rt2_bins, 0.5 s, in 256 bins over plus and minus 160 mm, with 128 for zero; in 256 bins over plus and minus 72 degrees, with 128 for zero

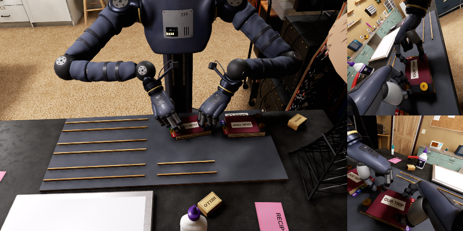R 482 -14 813, 3 43 -90, 99 13 9, 47, tips 16 16 125, 23 78 125, 6 78 125, -10 40 66, -22 40 59. L 489 91 811, 0 1 -100, -57 82 1, 8, tips 18 -36 123, 23 -61 125, 5 -58 123, -10 -40 62, -21 -40 56. Base. Camera 1180 -25 1491, -74 -1 -68, 2 100 -4

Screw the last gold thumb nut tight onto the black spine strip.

0 128 128 128 128 128 128 127 129 128 127 128 128 128 128 128 128 128 128 128 128 128 128 128 128 128 128 128 78 255 125 134 133 128 126 130 128 125 130 128 128 126 127 128 126 128 128 128
